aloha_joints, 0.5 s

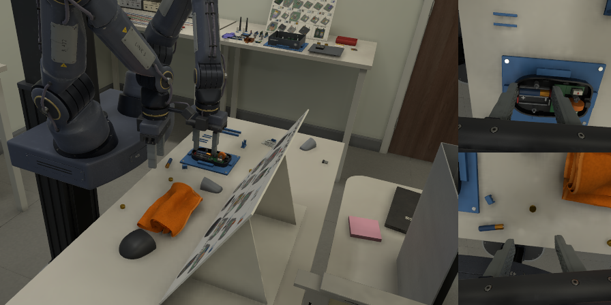R joints 2 25 34 141 -51 41 -117, 256 -111 867, 0 0 -100, 22 -98 0, 56. L joints -34 39 -7 125 -28 30 -35, 324 58 831, 0 1 -100, 100 0 0, 47. Torso joints 488. Base. Camera 725 -910 1413, -28 83 -49, 93 36 7
[-0.595, 0.675, -0.120, 2.183, -0.494, 0.516, -0.618, 0.43, 0.042, 0.441, 0.591, 2.453, -0.890, 0.724, -2.036, 0.50, 0.488, 0.000, 0.000, 0.000]

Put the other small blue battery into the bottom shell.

[-0.584, 0.562, -0.180, 2.143, -0.385, 0.633, -0.449, 0.53, 0.042, 0.441, 0.591, 2.453, -0.890, 0.724, -2.037, 0.51, 0.488, 0.000, 0.000, 0.000]
